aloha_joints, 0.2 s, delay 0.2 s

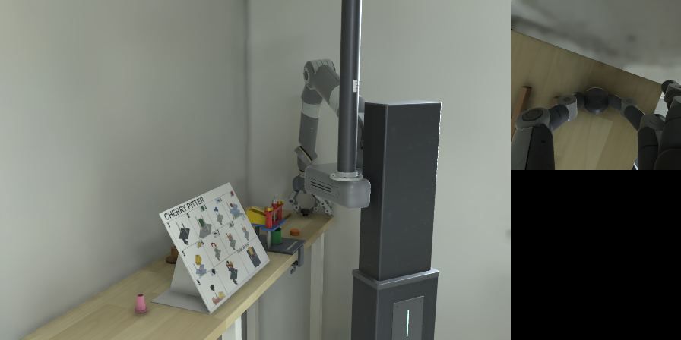R joints 6 58 -7 95 -10 12 117, 689 -159 34, 27 -17 -95, -53 -85 0, 32, tips 0 -29 175, 30 105 171, 0 27 177, -30 106 171. Torso joints 927. Base. Camera -1246 993 654, 89 -42 -19, -43 -90 0
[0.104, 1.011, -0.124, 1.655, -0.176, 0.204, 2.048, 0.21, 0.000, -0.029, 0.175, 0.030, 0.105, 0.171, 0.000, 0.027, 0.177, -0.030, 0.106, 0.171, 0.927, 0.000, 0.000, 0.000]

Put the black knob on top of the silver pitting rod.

[0.114, 0.886, -0.095, 1.758, -0.213, 0.217, 1.998, 0.12, 0.000, 0.002, 0.161, 0.030, 0.096, 0.176, 0.000, -0.020, 0.153, -0.030, 0.097, 0.175, 0.927, 0.000, 0.000, 0.000]
